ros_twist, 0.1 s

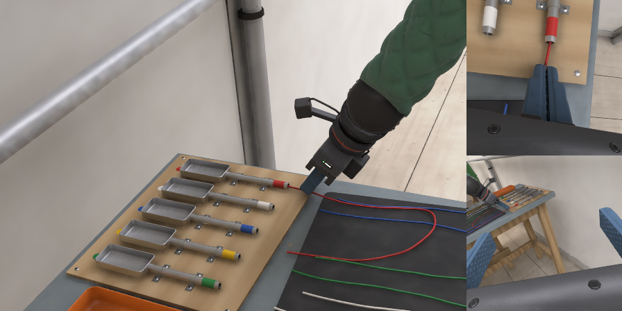R 596 -95 1055, 39 92 -7, 92 -39 -5, 110. L 609 618 845, 56 5 -83, 9 -100 0, 0. Camera 128 1371 1461, 55 -65 -52, -80 -59 -11

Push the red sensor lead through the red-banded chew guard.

right_twist: {linear: {x: 0.000, y: -0.002, z: 0.000}, angular: {x: 0.00, y: 0.00, z: 0.00}}
right_gripper: {position: 0.110}
left_twist: {linear: {x: 0.082, y: 0.003, z: -0.002}, angular: {x: 0.01, y: -0.03, z: 0.19}}
left_gripper: {position: 0.000}
